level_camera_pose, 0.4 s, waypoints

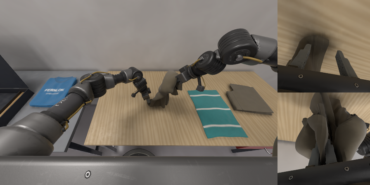R 218 394 395, -29 87 41, -82 0 -58, 9. L 77 642 440, 34 94 6, -18 0 98, 60. Base. Head 0 52. Camera 1497, 0 79 62, 100 0 0
R555599349471587541418500442009 L519660360534594506482500598060 B500500500 E500500

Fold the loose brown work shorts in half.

R554598349471587541418500443005 L521664360534594506482500598052
